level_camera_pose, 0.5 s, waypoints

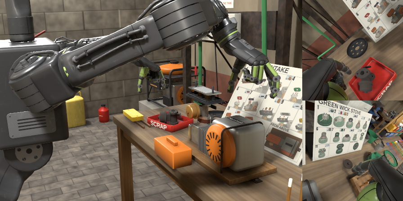R 255 211 865, 0 100 0, 85 0 -53, 96, tips 15 -9 124, 23 102 125, 6 103 125, -10 41 66, -21 39 60. L -8 306 1350, 1 100 0, -92 1 -38, 62, tips 15 5 124, 15 -99 125, 6 -44 74, -10 -40 66, -21 -39 59. Base. Camera 474, -1 26 97, 100 4 0
R564553466500600500585500447096t500500500i500500500m500500500r500500500l500500500 L498577588501600500408501462062t500500500i500500500m500500500r500500500l500500500 B500500500

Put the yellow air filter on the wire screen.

Ri500501500r500500499l501500499 L475599619500600500408500460062l501500500
